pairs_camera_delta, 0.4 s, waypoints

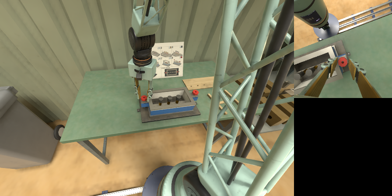R -20 -12 687, 0 67 74, -94 -24 23, 50. Base. Head -11 48. Camera 648, 0 -67 -74

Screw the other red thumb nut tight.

position x=+1 y=+0 z=+0 rotation rx=+0.0 ry=-9.0 rz=-9.9 grip=-25 | base forward=+0 left=+0 turn_left=+0.0
